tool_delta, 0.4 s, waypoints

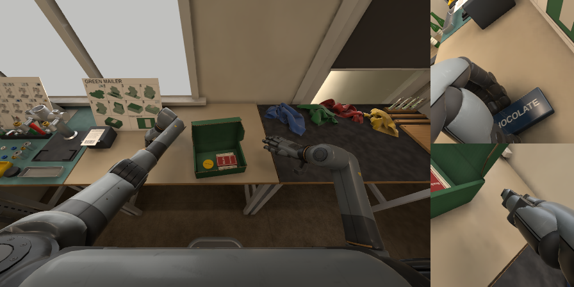R 282 555 347, -3 99 10, -42 -10 90, 28, tips 58 103 74, 33 143 97, 6 152 102, -22 144 97. L -335 652 512, 0 100 -1, 98 0 19, 37, tips 17 -17 124, 26 -70 125, 6 -70 125, -15 -70 121. Base. Head 0 52. Camera 1468, 0 79 62, 100 0 0

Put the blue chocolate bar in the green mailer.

R500500500500500500500t500500500i500500500m500500500r500499501 L499499502500500500482t500495499i500503499m500504499r500505499 B500500500 E500500
